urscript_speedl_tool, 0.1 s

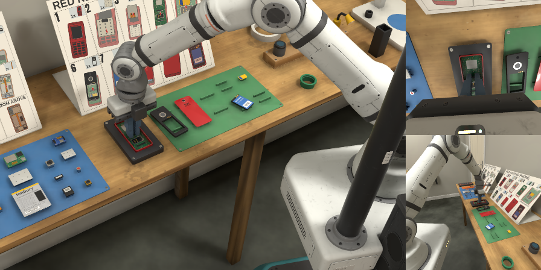R -109 1060 1036, 0 100 0, 83 0 56, 7. Camera 1886, 5 72 70, 100 -6 0

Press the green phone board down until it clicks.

speedl(in_tool([0.000, 0.000, -0.011, 0.00, 0.00, 0.00]), a=5)
rq_move(236)
